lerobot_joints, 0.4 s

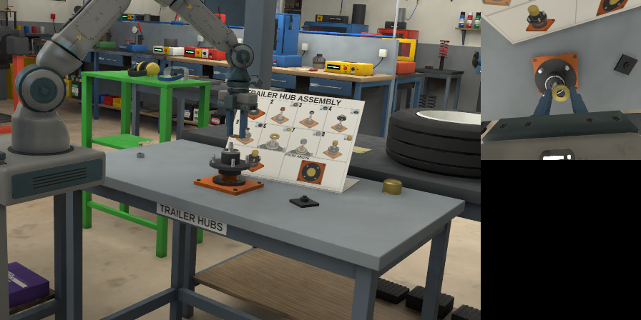R joints 28 34 -9 96 6 50 -38, 506 -303 983, 1 -1 -100, -2 -100 1, 35. Torso joints 555. Base. Camera -862 -1286 1290, 80 56 -22, 59 -81 6
{"j1.pos": 27.7, "j2.pos": 34.0, "j3.pos": -8.9, "j4.pos": 95.7, "j5.pos": 6.2, "j6.pos": 50.0, "j7.pos": -38.0, "grip.pos": 32, "t1.pos": 554.6, "forward.pos": 0.0, "left.pos": 0.0, "turn_left.pos": 0.0}

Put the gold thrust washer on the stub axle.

{"j1.pos": 27.3, "j2.pos": 34.1, "j3.pos": -7.8, "j4.pos": 98.1, "j5.pos": 6.4, "j6.pos": 47.5, "j7.pos": -39.1, "grip.pos": 23, "t1.pos": 554.6, "forward.pos": 0.0, "left.pos": 0.0, "turn_left.pos": 0.0}
